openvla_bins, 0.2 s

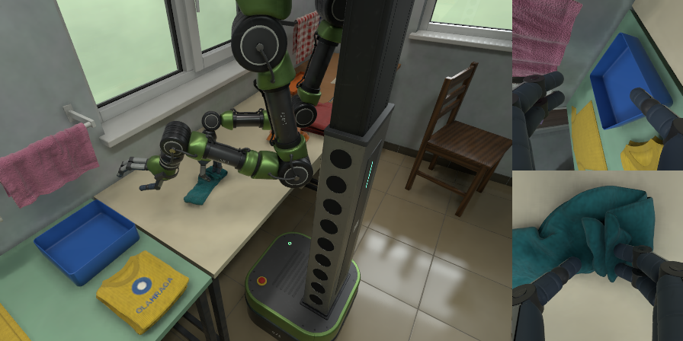R -181 15 1269, 10 70 71, 50 -65 57, 35, tips 0 -26 146, 12 25 147, -12 25 146. L -380 28 953, -88 32 35, 47 60 65, 70, tips 0 44 146, 12 -44 147, -12 -43 147. Base. Camera 979, -3 -78 -62

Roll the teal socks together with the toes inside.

126 129 127 119 126 132 82 128 126 128 128 130 128 128 130 128 128 128 128 128 128 128 142 128 128 128 128 128 128 128 128 128 128 128 128
